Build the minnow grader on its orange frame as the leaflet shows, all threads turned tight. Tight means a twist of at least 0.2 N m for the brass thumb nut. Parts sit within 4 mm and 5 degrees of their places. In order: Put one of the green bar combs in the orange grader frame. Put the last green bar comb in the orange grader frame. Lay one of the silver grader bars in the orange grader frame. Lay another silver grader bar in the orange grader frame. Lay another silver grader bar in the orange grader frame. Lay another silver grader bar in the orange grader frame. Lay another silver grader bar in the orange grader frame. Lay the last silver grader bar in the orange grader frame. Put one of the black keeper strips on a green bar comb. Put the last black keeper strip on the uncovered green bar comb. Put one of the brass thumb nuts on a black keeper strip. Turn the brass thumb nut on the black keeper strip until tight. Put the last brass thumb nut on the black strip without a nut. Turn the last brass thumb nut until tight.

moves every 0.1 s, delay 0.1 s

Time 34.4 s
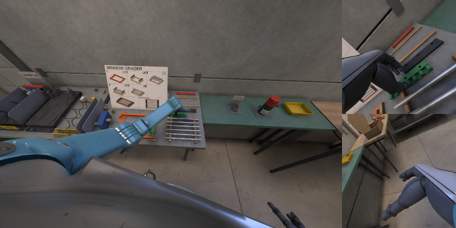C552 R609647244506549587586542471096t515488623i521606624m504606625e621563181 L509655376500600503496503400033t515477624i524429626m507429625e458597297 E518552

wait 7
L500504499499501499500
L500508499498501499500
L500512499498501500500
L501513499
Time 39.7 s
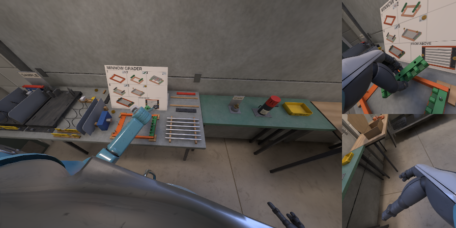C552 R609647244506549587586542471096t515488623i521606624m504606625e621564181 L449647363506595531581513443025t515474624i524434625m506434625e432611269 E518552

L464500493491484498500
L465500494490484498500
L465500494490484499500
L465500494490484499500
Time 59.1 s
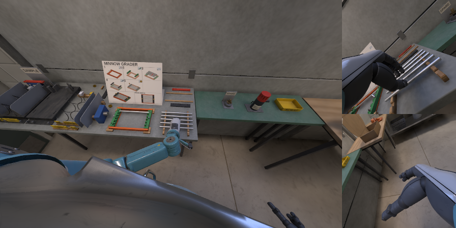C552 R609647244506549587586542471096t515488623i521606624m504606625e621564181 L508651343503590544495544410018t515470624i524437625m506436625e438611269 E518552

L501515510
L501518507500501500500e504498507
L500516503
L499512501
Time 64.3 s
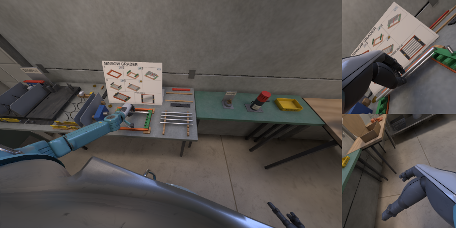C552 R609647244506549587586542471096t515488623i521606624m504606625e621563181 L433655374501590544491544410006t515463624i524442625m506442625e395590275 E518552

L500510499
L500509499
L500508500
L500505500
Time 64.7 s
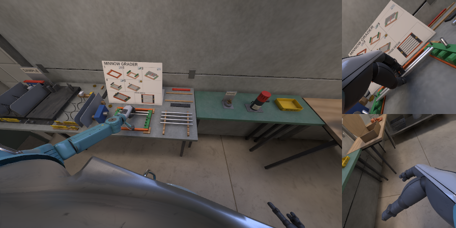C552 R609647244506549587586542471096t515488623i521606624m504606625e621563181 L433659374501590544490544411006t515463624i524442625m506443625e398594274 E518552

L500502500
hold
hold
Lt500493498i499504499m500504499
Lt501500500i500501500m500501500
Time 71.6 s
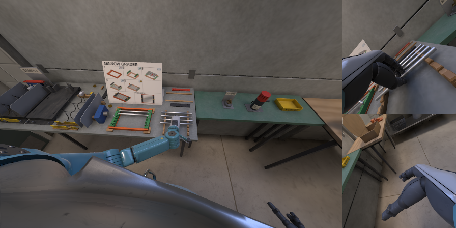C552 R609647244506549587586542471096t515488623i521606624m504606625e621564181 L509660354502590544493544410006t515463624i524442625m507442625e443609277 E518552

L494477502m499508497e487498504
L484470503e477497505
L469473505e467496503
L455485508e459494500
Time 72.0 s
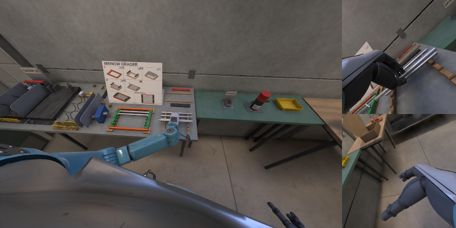C552 R609647244506549587586542471096t515488623i521606624m504606625e621564181 L506651355503590544493544410006t515464624i524443625m507443625e438609278 E518552

L447495510e455491498
L445499510e455488498
L446499510e456485498
L446499511e458482497
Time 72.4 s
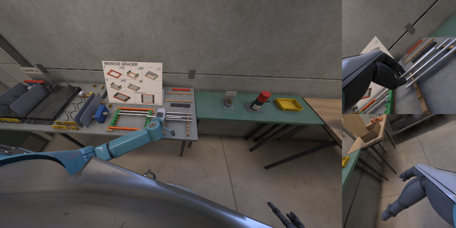C552 R609647244506549587586542471096t515488623i521606624m504606625e621564181 L485647359503590543493544410006t515464624i524443625m507443625e420605278 E518552

L445499511e460479497
L445500510e462478497
L445500510e465477496
L445500510e468476496
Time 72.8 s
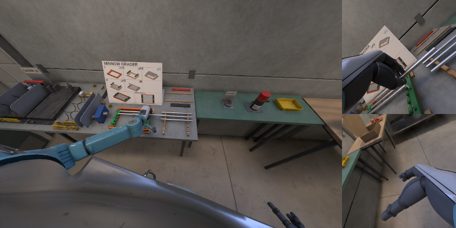C552 R609647244506549587586542471096t515488623i521606624m504606625e621564181 L462647363503590544493544410006t515464624i524443625m507443625e402596276 E518552

L446500510e472476496
L449502509e477479496
L459505507e486486496
L474509505e495495497
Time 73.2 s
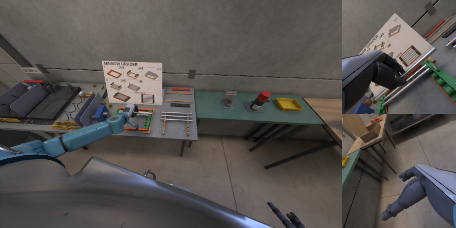C552 R609647244506549587586542471096t515488623i521606624m504606625e621564181 L439647367503590543493544410006t515464624i524443625m507443625e390586275 E518552

L487509502e500501498
L495505501e501502499
Le501501500
hold
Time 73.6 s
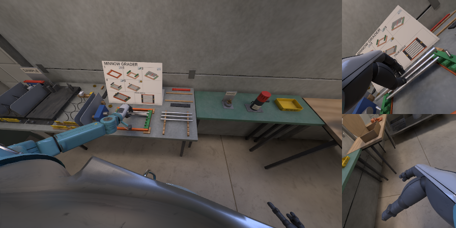C552 R609648244506549587586542471096t515488623i521606624m504606625e621564181 L432650369503590544493544410006t515464624i524443625m507443625e389585274 E518552

hold
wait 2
L501500500
hold
hold
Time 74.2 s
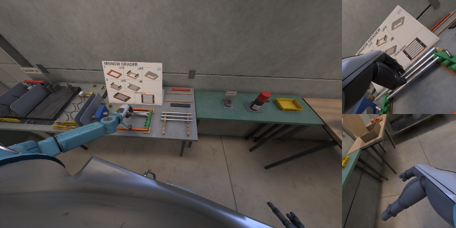C552 R609648244506549587586542471096t515488623i521606624m504606625e621564181 L432651369503590544493544410006t515464624i524443625m507443625e389586274 E518552

L500499500
hold
L500501500
L500507499
L500512499501501501500
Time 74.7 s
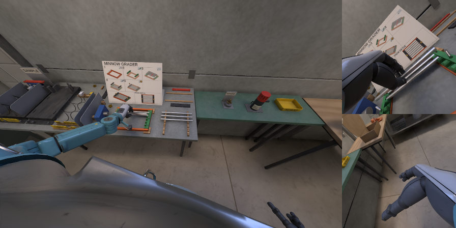C552 R609648244506549587586542471096t515488623i521606624m504606625e621564181 L432651369503590544493544410006t515464624i524443625m507443625e389586274 E518552

L500514499
L500514499
L501512500
L500510500
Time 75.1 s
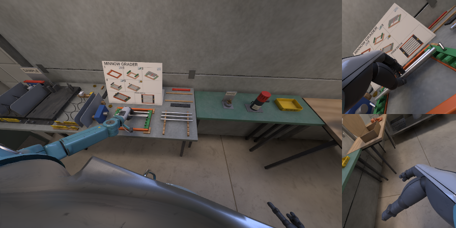C552 R609648244506549587586542471096t515488623i521606624m504606625e621564181 L432657368502590544492544411006t515464624i524443625m507443625e393590272 E518552

L500509500
L500508500
hold
L500501500
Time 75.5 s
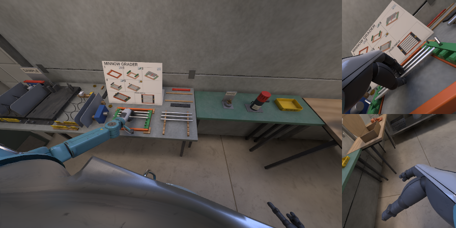C552 R609648244506549587586542471096t515488623i521606624m504606625e621564181 L432660368502590544492544411006t515464624i524443625m507443625e395593271 E518552

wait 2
Lt501494498i499503499m500504498
Lt500499500i500501500m500501500
Lt500501500i500499500m500499500
Lt500501500i500498500m500498500
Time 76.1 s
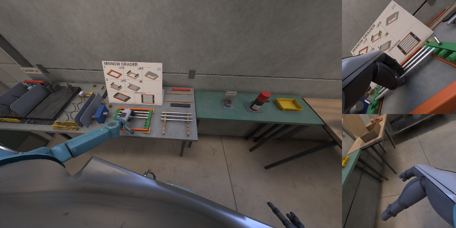C552 R609648244506549587586542471096t515488623i521606624m504606625e621564181 L432661368502590544492544411007t515465624i524443625m507443625e396593271 E518552

Lt500501500i500497500m500497500
Lt500502500i500497500m500497500
Lt500504500i500496500m500496500
Lt500502500m500497500
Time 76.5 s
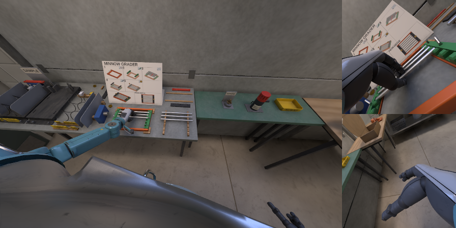C552 R609648244506549587586542471096t515488623i521606624m504606625e621564181 L432660368502590544492544411011t515467624i524440626m507440625e396593271 E518552

hold
L500501500t500501500
L500496500
L500488500
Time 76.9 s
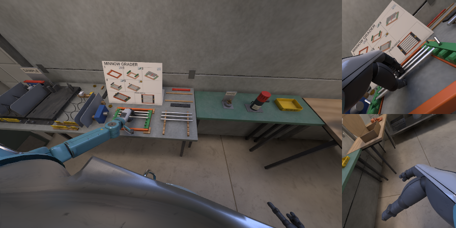C552 R609648244506549587586542471096t515488623i521606624m504606625e621564181 L432660368502590544492544411015t515468624i524438625m507438625e395593271 E518552

L505478500i500499500m500499500e486485507
L514471498500500499500
L528474497500500498500
L543486495499501498500t500501500
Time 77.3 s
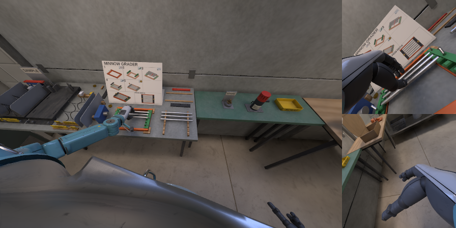C552 R609647244506549587586542471096t515488623i521606624m504606625e621563181 L435652368503590544493544411017t515469624i524437625m507437625e391588273 E518552

L552495493499501497500
L555497493e525519506
L554498492500500497500e528519507
L555497493500501497500
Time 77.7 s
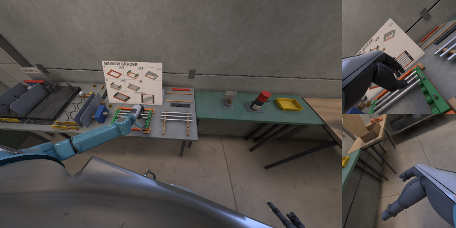C552 R609647244506549587586542471096t515488623i521606624m504606625e621564181 L455648365506590543493544410018t515470624i524436625m507437625e398593276 E518552

L554498493499501497500
L554499493
L554500493500500498500
L555501493e542514505
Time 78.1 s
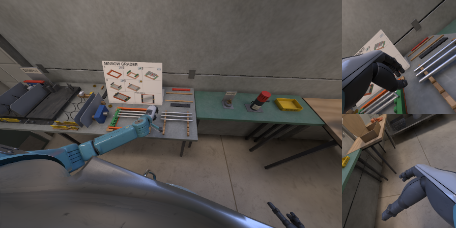C552 R609647244506549587586542471096t515488623i521606624m504606625e621564181 L478647362510590543494543410018t515470624i524436625m507437625e413602278 E518552

L553503493500500501500
L551506493500499504500
L543508494501499505500
L531506495501499504500
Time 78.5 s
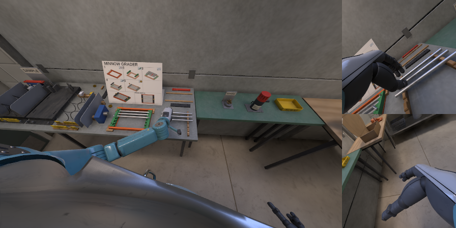C552 R609647244506549587586542471096t515488623i521606624m504606625e621564181 L501649359508590543494543410018t515470624i524436625m507437625e432607279 E518552

L517504497501500503500
hold
L501501500500500500500
hold
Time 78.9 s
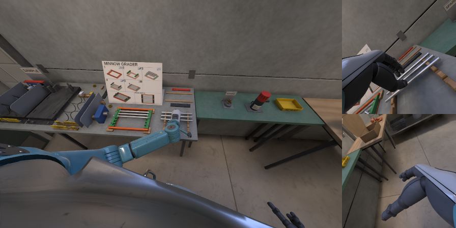C552 R609647244506549587586542471096t515488623i521606624m504606625e621564181 L510650358503590544493545411018t515470624i524436625m507437625e442608280 E518552

hold
L500505506
L500511511499499500500
L500516510
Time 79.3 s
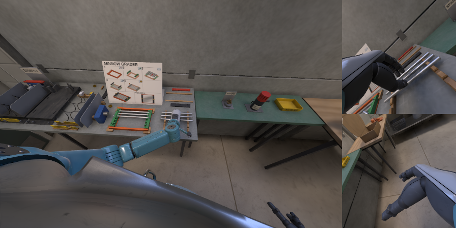C552 R609647244506549587586542471096t515488623i521606624m504606625e621564181 L509652360503590544493544411018t515470624i524436625m507437625e442608280 E518552

L500518506
L500517503
L500512501
L500506500
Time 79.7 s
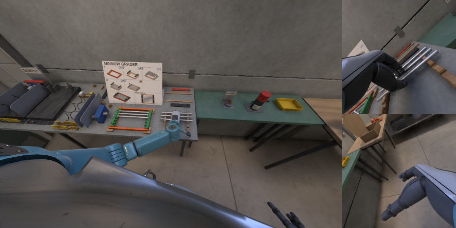C552 R609647244506549587586542471096t515488623i521606624m504606625e621564181 L509659362503590543494543410018t515470624i524436625m507437625e446607281 E518552

L501502500
hold
hold
Lt500498500i500503500m500503500
Lt500496500i500505500m500505500
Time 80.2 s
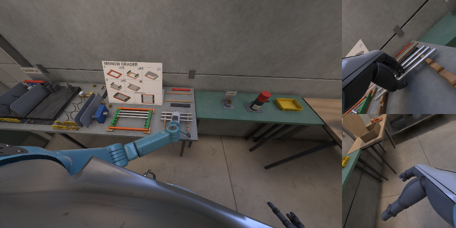C552 R609647244506549587586542471096t515488623i521606624m504606625e621564181 L510660362503590543494544410018t515470624i524436625m507437625e447607281 E518552

Li500505500m500505500
Lt500496500i500505500m500506500
Lt500496500i500505500m500506500
Lt500501500i500506500m500506500
